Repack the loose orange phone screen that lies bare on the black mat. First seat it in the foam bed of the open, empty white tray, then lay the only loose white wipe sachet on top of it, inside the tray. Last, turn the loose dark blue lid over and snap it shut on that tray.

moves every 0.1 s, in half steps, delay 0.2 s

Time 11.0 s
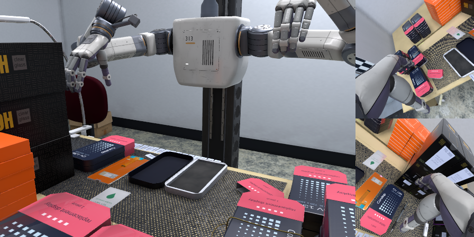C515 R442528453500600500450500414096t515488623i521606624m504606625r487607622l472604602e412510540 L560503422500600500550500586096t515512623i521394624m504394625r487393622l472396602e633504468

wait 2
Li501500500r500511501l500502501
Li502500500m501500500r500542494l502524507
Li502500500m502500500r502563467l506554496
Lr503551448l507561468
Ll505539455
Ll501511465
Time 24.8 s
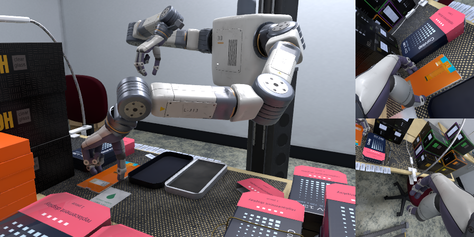C515 R473527531500600500411500453024t515527624i524566625m506566625r490540566l479539560e452491613 L457576417500600500586500449063t515493624i524414626m506415625r490460566l478461559e554533425

Lt500494500m500506500
Lt500488500m500505500
Lt500488500m500499500
Lt500488500m500499500
Lt501487499i500506500m500507499r500500499
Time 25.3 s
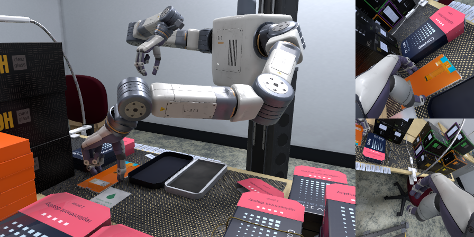C515 R473527531500600500411500453024t515527624i524566625m506566625r490540566l479539560e452491613 L457577417500600500586500449060t515490624i524414626m506416625r490460566l478461559e554533425

Lt502474495i499514499m499516497r500500497l501500497
Lt503462490i499520498m499521496
Lm499521495r500500497
Li499516498r500500497l501499498
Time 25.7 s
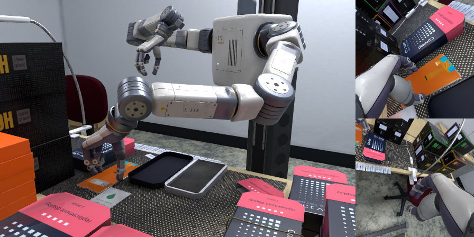C515 R473527531500600500411500453024t515527624i524566625m506566625r490540566l479539560e452491613 L457576417500600500586500449057t515488625i524418625m506415625r490460565l478461558e554533425

Ll501499498
Lr500500497l500499498
hold
Lr500499497l500500498
L500500500
L500488500r500499498l500499498
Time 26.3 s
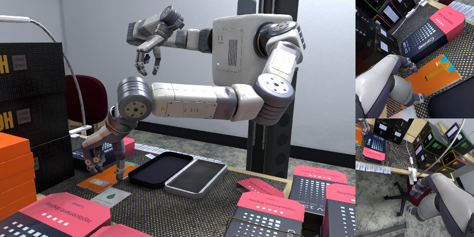C515 R473527531500600500411500453024t515527624i524566625m506566625r490540566l479539560e452491613 L457576417500600500586500450056t514488625i523418625m506416625r490460559l479460554e554533425

L499468501
L499448501
L500444500r500499499l500499499
L501454499
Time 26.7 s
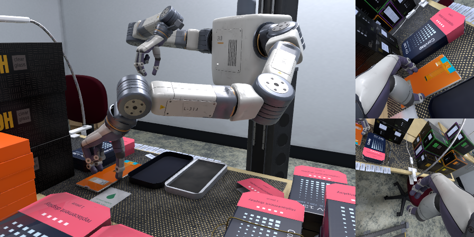C515 R473527531500600500411500454024t515527624i524566625m506566625r490540566l479539560e452492613 L457574417500600500586500449056t513488625i523418625m506415625r490459557l478459552e554533425

L500474497
L500490500r499499499
hold
hold
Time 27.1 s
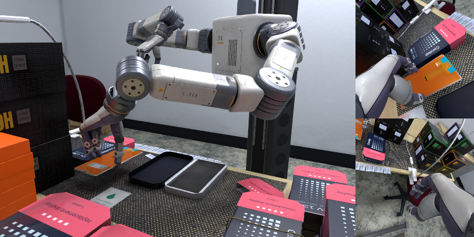C515 R473527531500600500411500454024t515527624i524566625m506566625r490540566l479539560e452491613 L457565417500600500586500449056t513488625i523418625m506415625r490458556l478458551e554529424

hold
L513500499
L530500499
L555498498
L576498500
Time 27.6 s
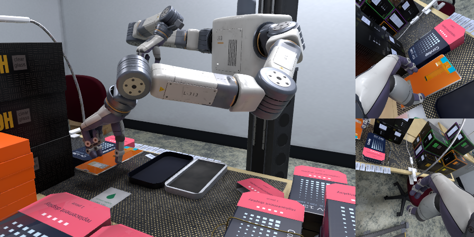C515 R473527531500600500411500453024t515527624i524566625m506566625r490540566l479539560e452491613 L458565417500600500586500449056t513488625i523418625m506415625r489457556l478458551e554529424

L596498500500498500500
L607498500e617494473
L615496498
L615496498503498500500
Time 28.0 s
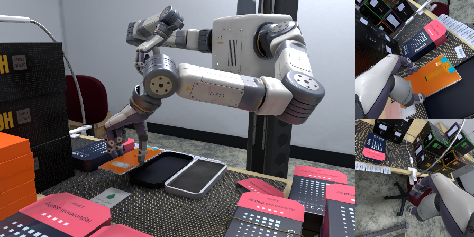C515 R473527531500600500411500453024t515527624i524566625m506566625r490540566l479539560e452491613 L474565417500600499587500450056t513488625i523418625m506415625r489457556l478458551e568531419

L605498500
L591500500
L568500500
L545498500
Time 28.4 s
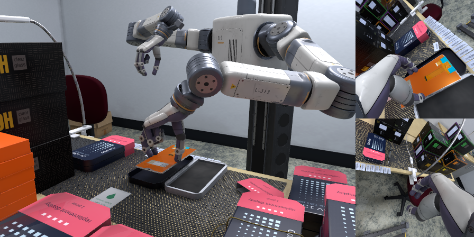C515 R473527531500600500411500453024t515527624i524566625m506566625r490540566l479539560e452491613 L495564417499600500587500451056t513488625i523418625m506415625r489457556l478458551e591527416

L525500500
hold
hold
hold
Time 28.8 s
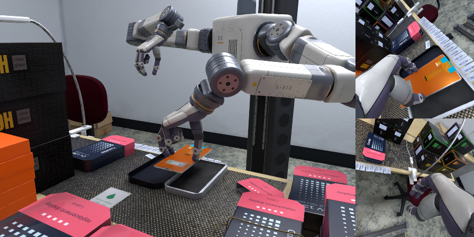C515 R473527531500600500411500454024t515527624i524566625m506566625r490540566l479539560e452491613 L503564417500600500587500451056t513488625i523418625m506415625r489457556l478458551e602523416

L508506494499498499500
L520512489
L534522483499496501500
L540526480499496504500
L532530484
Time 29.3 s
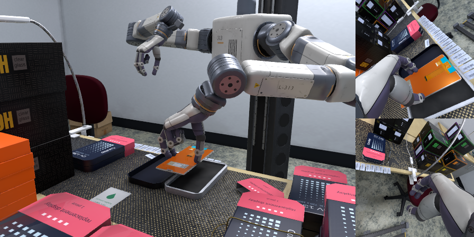C515 R473527531500600500411500453024t515527624i524566625m506566625r490540566l479539560e452491613 L505565416500600500588500452056t513488625i523418625m506415625r489457556l478458551e604522416

L520528491
L507526499
L501520499t504463491
L500512500t504471494i499512499m500516497r500501502l501501502
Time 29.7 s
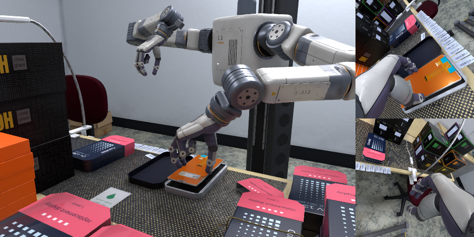C515 R473527531500600500411500453024t515527624i524566625m506566625r490540566l479539560e452491613 L510571413498600499588501453056t513488625i523418625m506415625r489457556l478458551e610519417

L500506500t502489499i500503500m500507499r500501504
Lt502502500i500498500m500501500r501502508l501503507
L500502500t502504500i500497500m499500500r500501505l500502504
Li500496500
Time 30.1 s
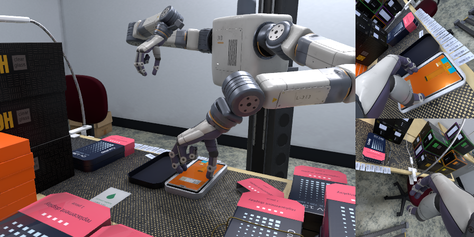C515 R473527531500600500411500454024t515527624i524566625m506566625r490540566l479539560e452491613 L511573413498600499588501453056t513488625i524418626m507415625r490458558l478459552e611519417

Lt502505500m500499500r500500502l500500502
Li500495500l501501502
Lt502506499r500500502l501501502
Li501494499r500500502l501500502
Lt501507499
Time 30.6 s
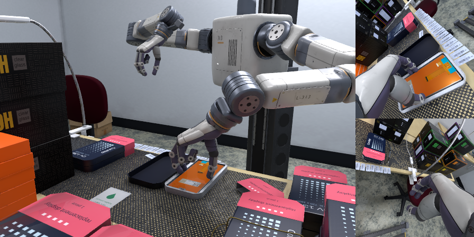C515 R473527531500600500411500453024t515527624i524566625m506566625r490540566l479539560e452491613 L511573413498600499588501453057t515488625i523418626m506415625r490460564l479461558e611520417

Li501493500
L500500500t500508500i500492500m500498500
L500492500t500509500i500491500
L500480500t500510500
L501460499t500505500i500502500
